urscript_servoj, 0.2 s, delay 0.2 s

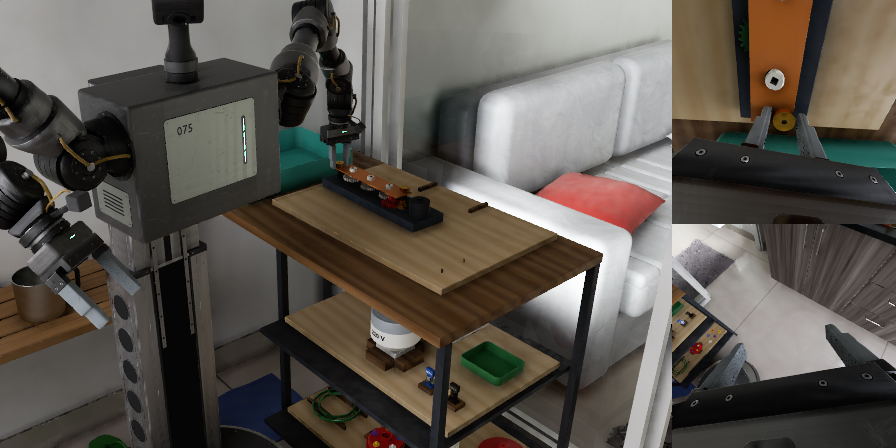R joints 1 145 -38 141 15 4 -84, 408 -393 367, 62 34 -71, 60 -78 15, 110. L joints 59 132 -143 82 -14 28 -145, -212 722 97, 0 0 -100, -26 -96 0, 35. Torso joints 772. Base. Camera 1281 -852 943, -62 65 -44, 72 69 0
servoj([0.0188, 2.5277, -0.6560, 2.4539, 0.2657, 0.0661, -1.4726]) # right
rq_move(0) # right
servoj([1.0334, 2.2994, -2.4917, 1.4244, -0.2481, 0.4903, -2.5304]) # left
rq_move(174) # left
set_torso([0.772])
set_base([0.000, 0.000, 0.0000])

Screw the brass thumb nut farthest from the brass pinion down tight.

servoj([0.0189, 2.5271, -0.6566, 2.4548, 0.2657, 0.0648, -1.4740]) # right
servoj([1.1610, 2.3893, -2.3435, 1.3983, -0.5432, 0.4458, -1.7454]) # left
set_base([0.000, 0.000, 0.0002])
